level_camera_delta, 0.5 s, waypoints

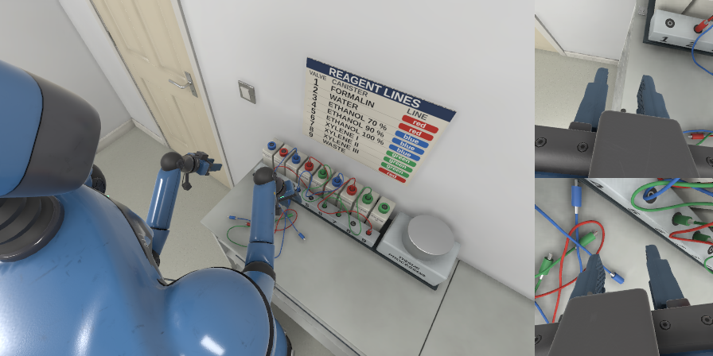R 42 935 535, 42 90 11, 90 -43 9, 46. L -267 860 673, 41 74 53, 78 0 -62, 34. Base. Camera 1065, -5 82 57, 100 6 0

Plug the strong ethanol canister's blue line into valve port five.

R525550435435462518505 L500500500499500501500 B500500500
